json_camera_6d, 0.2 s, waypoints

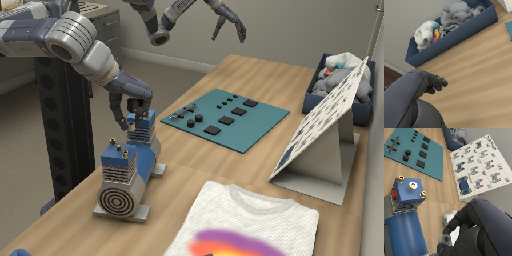R -133 -11 846, -4 87 49, 83 -24 50, 5, tips 15 32 124, 16 60 125, 7 45 63, -10 43 56, -22 42 51. L 149 -369 1606, -5 87 48, -99 -11 11, 96, tips 15 12 123, 21 -106 124, 4 -106 125, -13 -107 122, -28 -104 102. Base. Camera 1425, 5 -87 -49
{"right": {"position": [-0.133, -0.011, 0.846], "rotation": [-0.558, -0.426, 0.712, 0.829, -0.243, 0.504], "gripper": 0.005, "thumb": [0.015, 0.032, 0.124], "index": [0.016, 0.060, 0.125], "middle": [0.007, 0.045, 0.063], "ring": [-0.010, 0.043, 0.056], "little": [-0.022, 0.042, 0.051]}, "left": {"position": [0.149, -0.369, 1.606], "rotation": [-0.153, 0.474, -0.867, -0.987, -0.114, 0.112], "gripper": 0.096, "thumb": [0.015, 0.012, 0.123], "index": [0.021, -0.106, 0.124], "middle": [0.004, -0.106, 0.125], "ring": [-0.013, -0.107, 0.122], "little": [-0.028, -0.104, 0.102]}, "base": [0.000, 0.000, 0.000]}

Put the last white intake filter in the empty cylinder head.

{"right": {"position": [-0.153, 0.020, 0.811], "rotation": [-0.588, -0.414, 0.695, 0.807, -0.251, 0.534], "gripper": 0.000, "thumb": [0.016, 0.038, 0.122], "index": [0.017, 0.054, 0.123], "middle": [0.007, 0.045, 0.064], "ring": [-0.010, 0.043, 0.056], "little": [-0.021, 0.042, 0.052]}, "left": {"position": [0.149, -0.369, 1.606], "rotation": [-0.165, 0.476, -0.864, -0.985, -0.117, 0.124], "gripper": 0.096, "thumb": [0.015, 0.012, 0.123], "index": [0.021, -0.106, 0.124], "middle": [0.004, -0.106, 0.125], "ring": [-0.013, -0.107, 0.122], "little": [-0.028, -0.104, 0.102]}, "base": [0.000, 0.000, 0.000]}
